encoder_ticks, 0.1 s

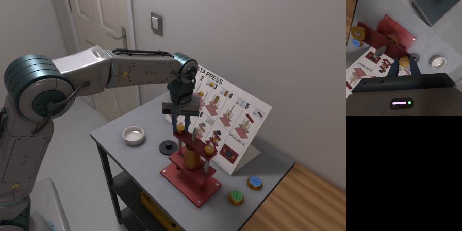R joints 12 24 18 86 -8 70 -43, 593 11 1087, 2 0 -100, -77 64 -2, 27. Torso joints 506. Camera 240 -465 1641, 43 63 -65, 84 -55 2
2184,2321,2255,3028,1958,2841,1558,27,506

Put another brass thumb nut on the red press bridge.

2142,2318,2192,3026,1991,2842,1851,21,506
